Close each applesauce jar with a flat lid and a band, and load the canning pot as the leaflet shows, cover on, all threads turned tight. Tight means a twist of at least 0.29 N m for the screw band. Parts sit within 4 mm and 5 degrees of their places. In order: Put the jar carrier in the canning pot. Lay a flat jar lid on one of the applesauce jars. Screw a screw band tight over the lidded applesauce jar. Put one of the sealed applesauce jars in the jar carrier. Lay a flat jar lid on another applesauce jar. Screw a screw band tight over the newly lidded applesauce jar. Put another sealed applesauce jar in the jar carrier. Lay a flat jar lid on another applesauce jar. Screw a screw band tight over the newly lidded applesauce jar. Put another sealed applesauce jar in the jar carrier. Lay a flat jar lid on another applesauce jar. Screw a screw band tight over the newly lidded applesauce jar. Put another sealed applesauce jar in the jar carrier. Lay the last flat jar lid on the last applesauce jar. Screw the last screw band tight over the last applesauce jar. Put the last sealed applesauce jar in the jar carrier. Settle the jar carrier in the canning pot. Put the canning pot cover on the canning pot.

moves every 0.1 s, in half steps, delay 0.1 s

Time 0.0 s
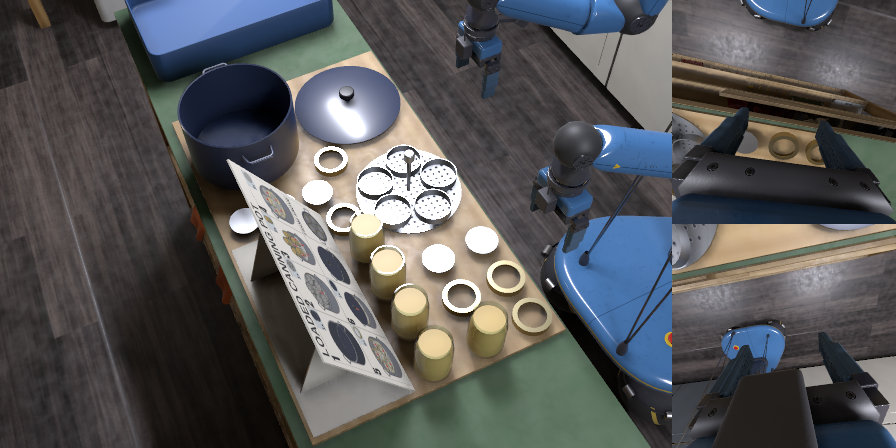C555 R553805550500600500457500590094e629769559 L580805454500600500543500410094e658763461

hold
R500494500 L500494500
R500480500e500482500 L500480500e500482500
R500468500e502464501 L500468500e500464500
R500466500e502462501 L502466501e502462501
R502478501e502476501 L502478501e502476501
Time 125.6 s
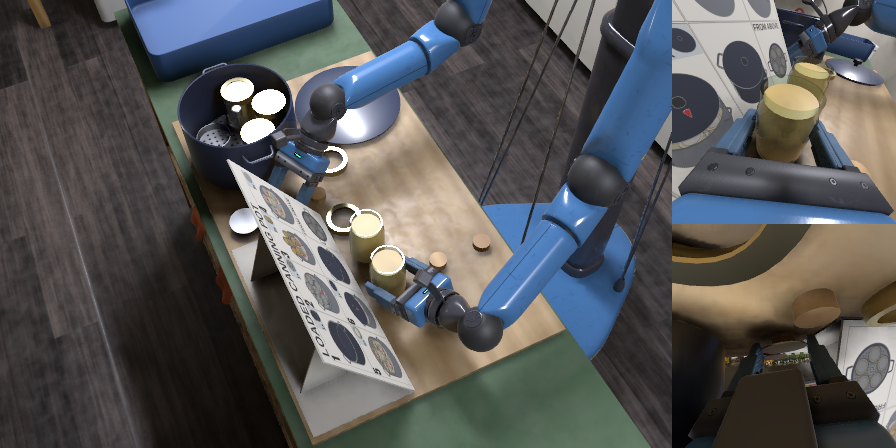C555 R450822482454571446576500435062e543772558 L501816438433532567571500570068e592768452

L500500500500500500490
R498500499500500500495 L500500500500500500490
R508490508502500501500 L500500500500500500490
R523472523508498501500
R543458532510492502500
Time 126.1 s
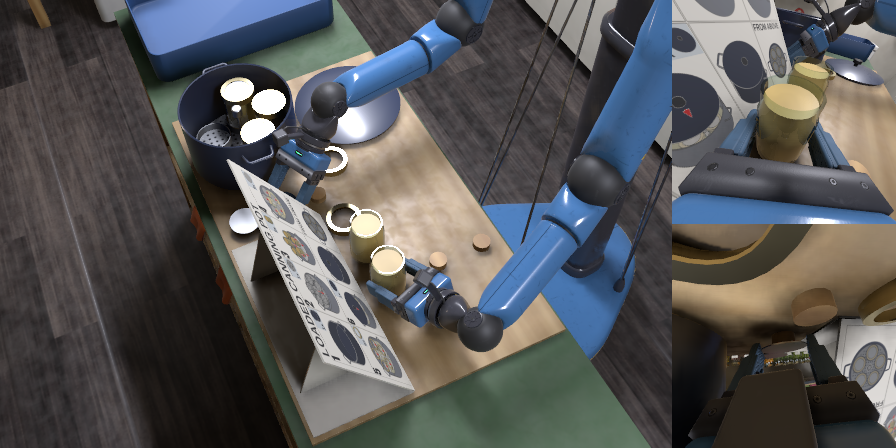C555 R451820483454571447576501435062e544772559 L501816438433532567571500570068e592768452

R558452532505488498500
R563446510500484496500
R558438471495480496500
R552436435492476499500
R545438410490474502500
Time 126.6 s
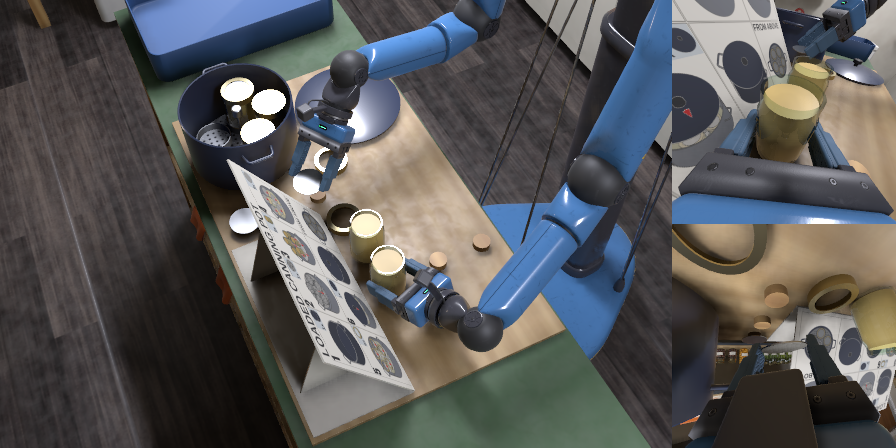C555 R467805484463572442585501447062e553775564 L501816438433532567571500570068e592768452

R544448402490472502500
R550460399493470501500
R563472405496470500500
R577482416498468499500
R590492432503466499500
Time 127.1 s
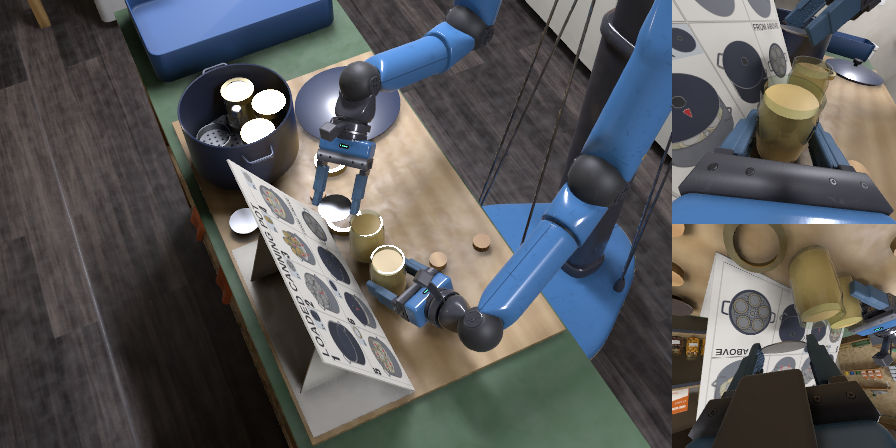C555 R482794457479568430596500472062e548773556 L501816438433532567571500570068e592768452

R597498446504466500500
R589504460504470500500
R568508473503478499500
R544508484501486498500
hold
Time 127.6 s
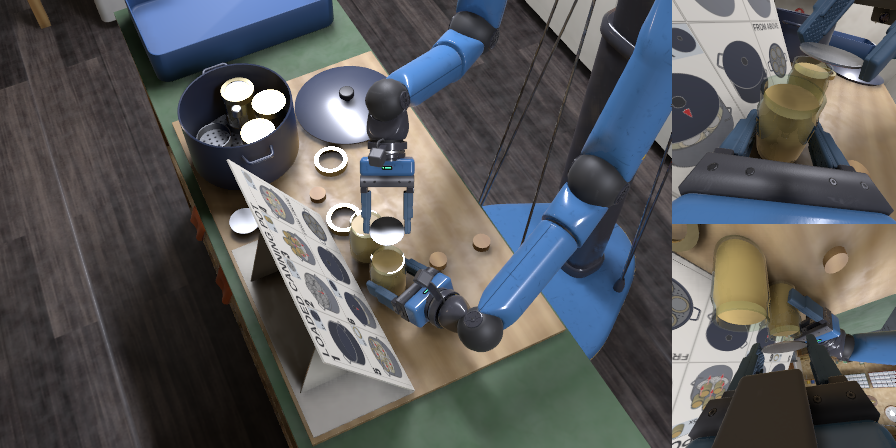C555 R505794446498571429600500498062e550772551 L501816438433532567571500570068e592768452

R503502499
hold
hold
R494504484
R489508469
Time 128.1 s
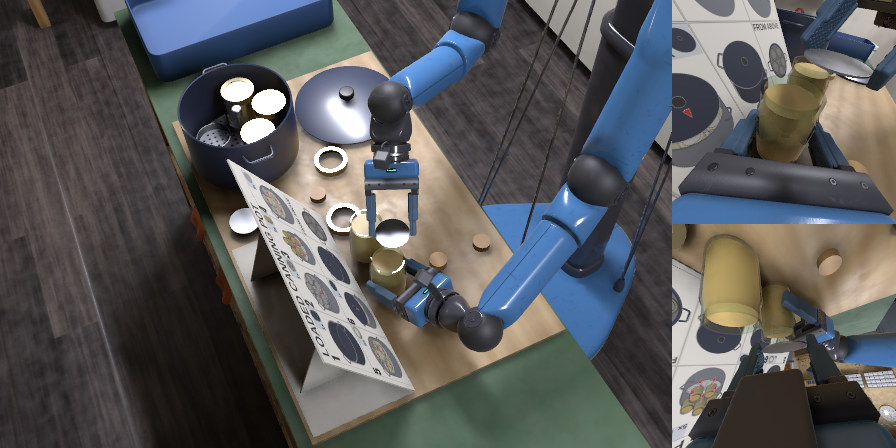C555 R506795445499571429600500499062e550772551 L501816438433532567571500570068e592768452

R490510463
R492512464
R493520475
R495524487
R498514495
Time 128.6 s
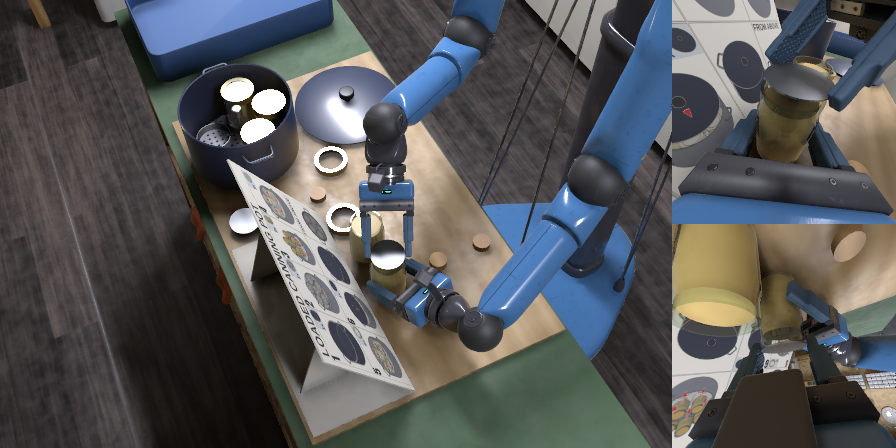C555 R503799436500571429600500499062e547769544 L501816438433532567571500570068e592768452

hold
R500500500
hold
R500500500500500500519
hold
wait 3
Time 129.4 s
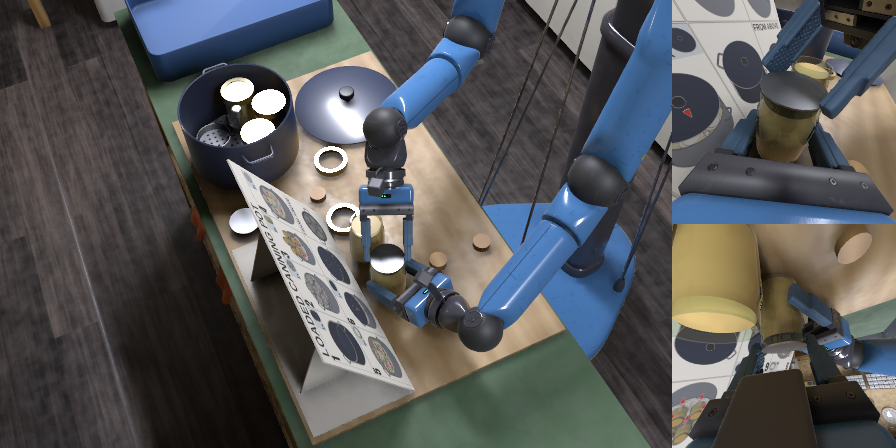C555 R503801436499571429600500499062e547769544 L501816438433532567571500570068e592768452

hold
R500498504502498501500
R499490523508490508500
R494484543514478517500
R488486558518464525500
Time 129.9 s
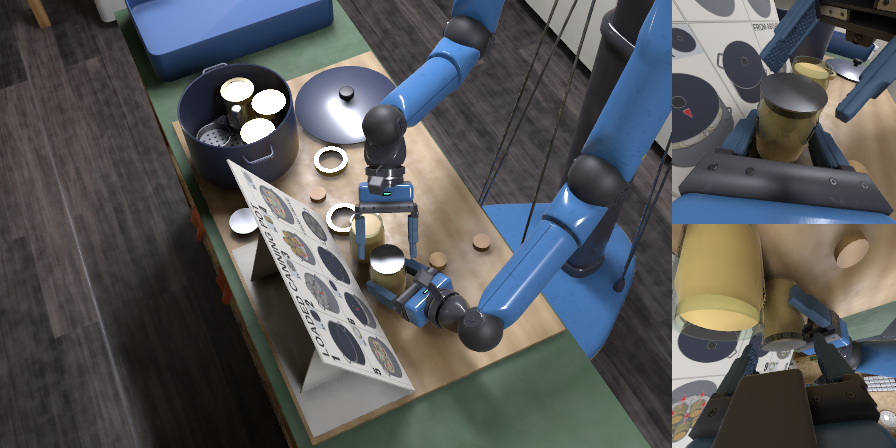C555 R503800438500572431600503502081e547769545 L501816438433532567571500570068e592768452

R483492565521454533500
R475498574521448537500
R470502581522444535500
R466508585523442534500
R463514586521440533500
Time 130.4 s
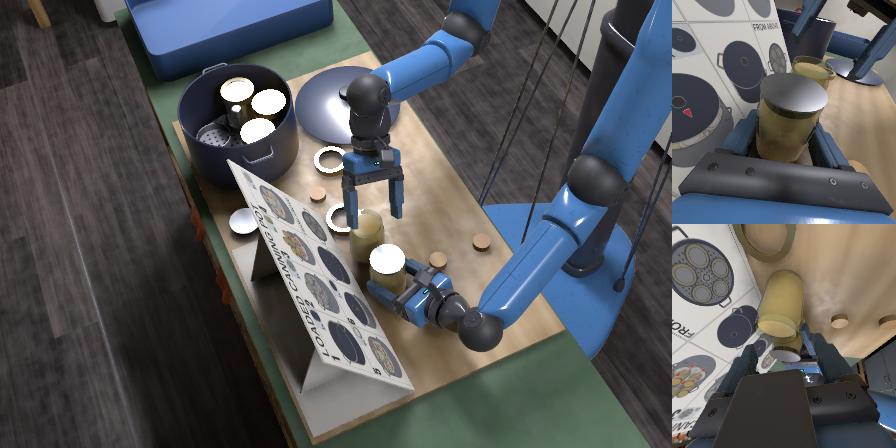C555 R497798457502584446584527546081e545770548 L501816438433532567571500570068e592768452

R463520582522440531500
R461524577522440529500
R464524574524438525500
R468524575525438524500
R471522577524438519500
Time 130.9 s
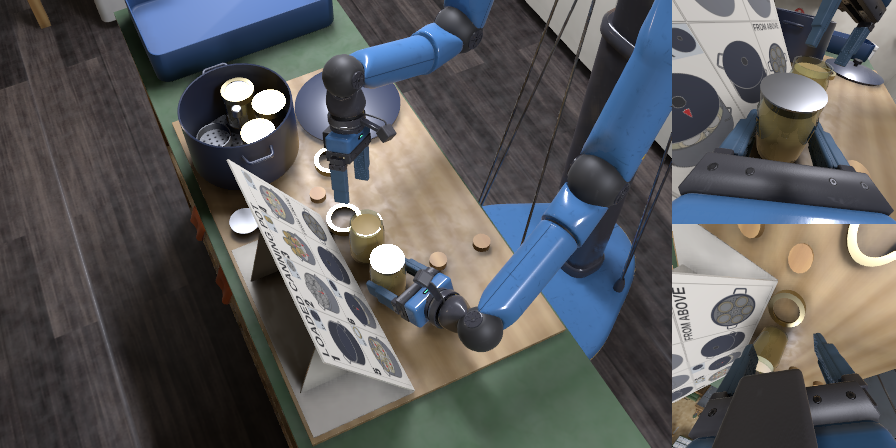C555 R487803479503594465535532588081e542770551 L501816438433532567571500570068e592768452

R477522579523436517500
R480520578522436514500
R483520575522436509500
R483522571523436508500
R482526566521442507500
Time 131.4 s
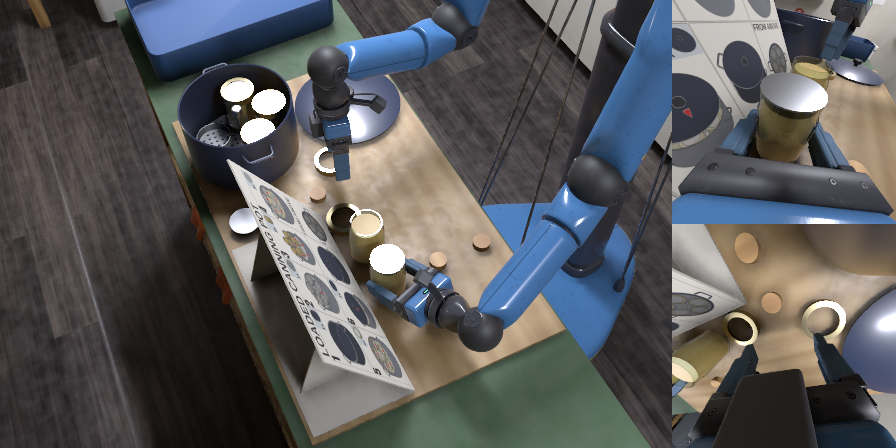C555 R480809500503599487473513595081e540770555 L501816438433532567571500570068e592768452

R482530551515458506500
R484534537509476504500
R489522519506490502500
hold
hold
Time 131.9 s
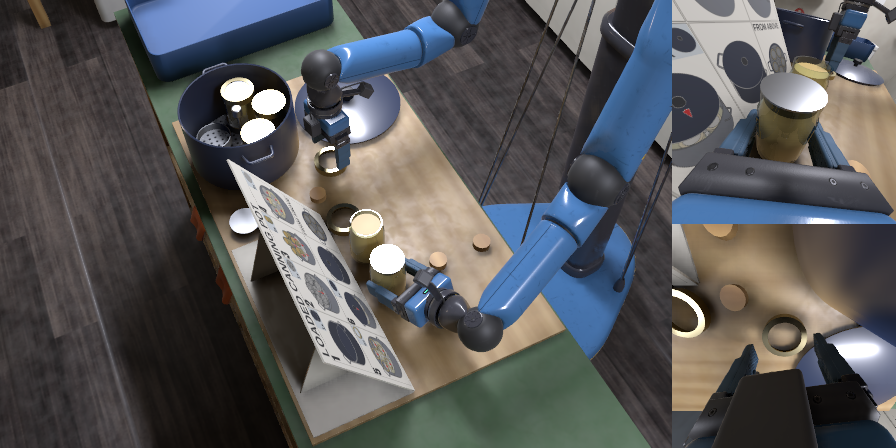C555 R475816513500600500442500581081e541771557 L501816438433532567571500570068e592768452

R501500498500500500500
R501502498500500500505
R501518498
R501534498
R501536498
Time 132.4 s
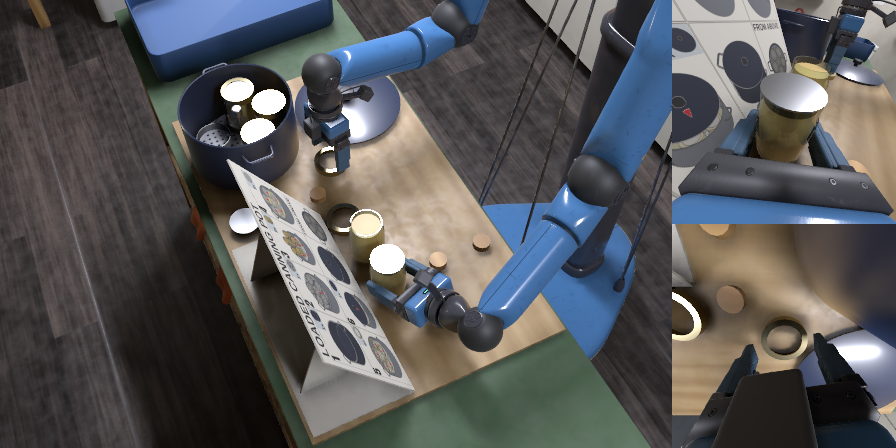C555 R475819512500600500442500581081e541771557 L501816438433532567571500570068e592768452

R500530500
R500518500
hold
hold
hold
hold
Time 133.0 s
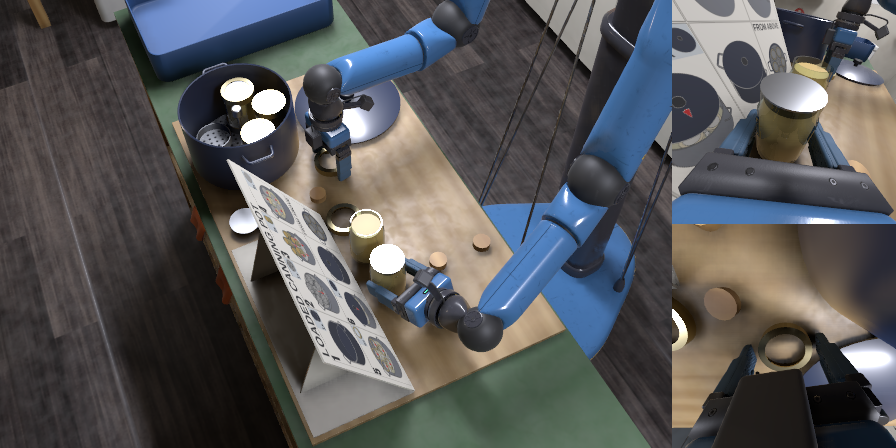C555 R475825512500600500442500581086e541771557 L501816438433532567571500570068e592768452

hold
R500500500500498500460
R500500500500498500460
R500498500500500500460
hold
R500500500500500500460
R500500500500500500490
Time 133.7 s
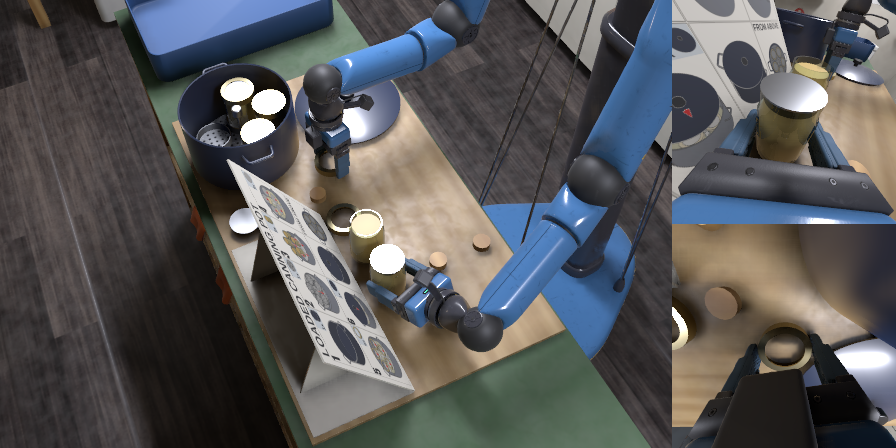C555 R475824512500600500442500581069e541771557 L501816438433532567571500570068e592768452

R503488493500492500490
R509466478500478500490
R511454463500460500500
R511454455500442500500
R508460451501432498500
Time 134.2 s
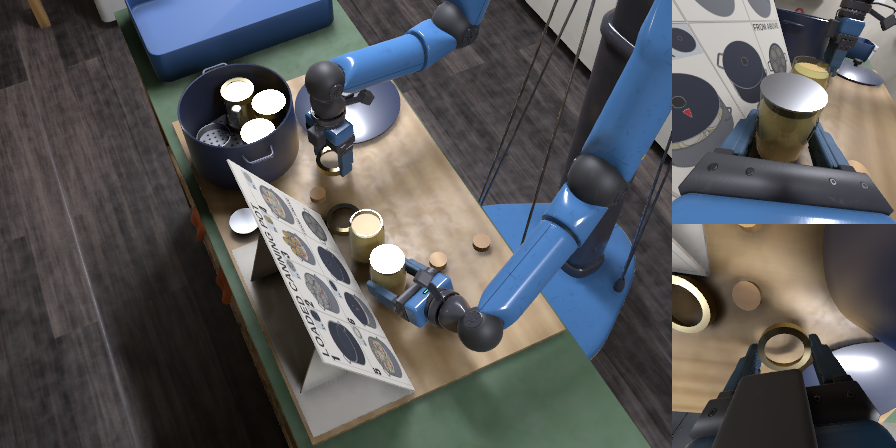C555 R477818508500600500428500570069e541771555 L501816438433532567571500570068e592768452

R506464450501428498500
R507468449498428499500
R508468447498428499500
R508466447498428499500
R508466445498428499500
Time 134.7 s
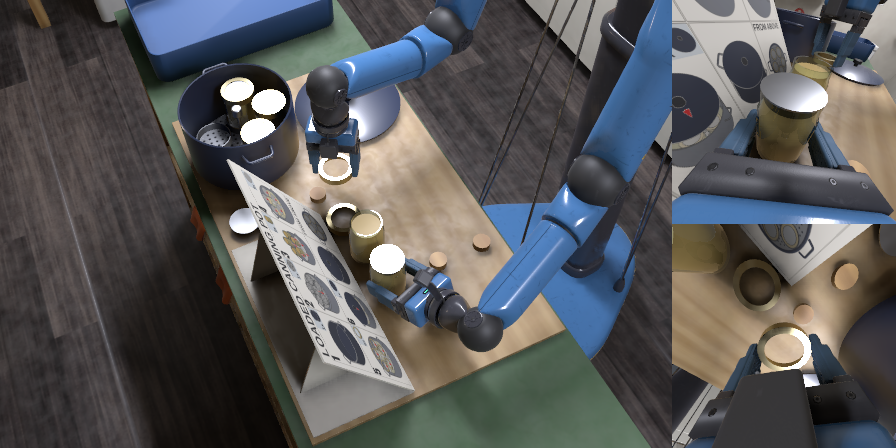C555 R479808494501600500400501509069e536767547 L501816438433532567571500570068e592768452

R509466443497428501500
R511466444497428501500
R513470445497428501500
R516474444497428501500
R516476442497428501500
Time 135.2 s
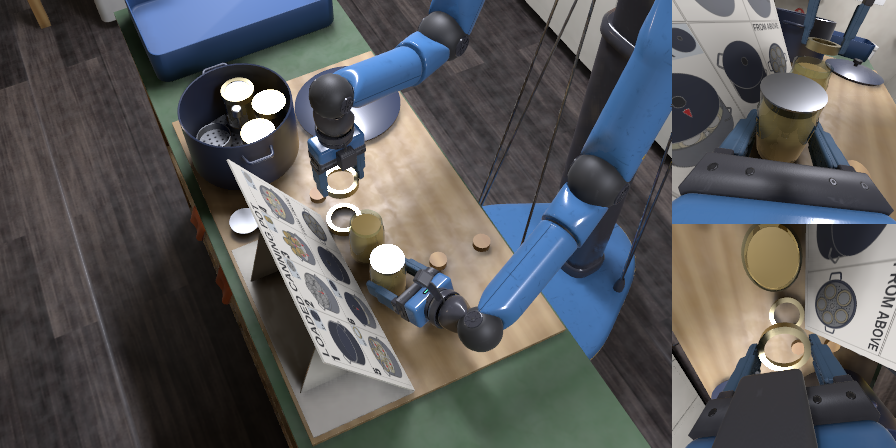C555 R482799478501600499418500443069e533762537 L501816438433532567571500570068e592768452

R519480441497428501500
R523484440498428499500
R530488441500428500500
R532494440500428500500
R533498442500428500500
